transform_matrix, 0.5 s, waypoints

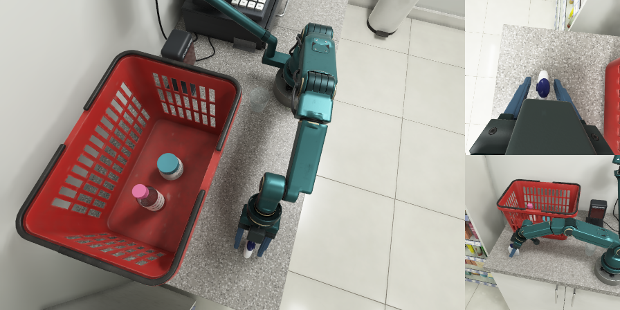R 509 -9 29, 45 0 -89, 0 -100 0, 48. Camera 532 -50 684, -34 -10 -93, -31 95 1
matrix: 0.891 0.001 0.454 0.509 -0.001 -1.000 0.003 -0.009 0.454 -0.003 -0.891 0.029; gripper: 0.048

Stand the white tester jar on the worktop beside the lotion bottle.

matrix: 0.881 -0.018 0.474 0.486 -0.019 -1.000 -0.004 -0.012 0.473 -0.005 -0.881 0.114
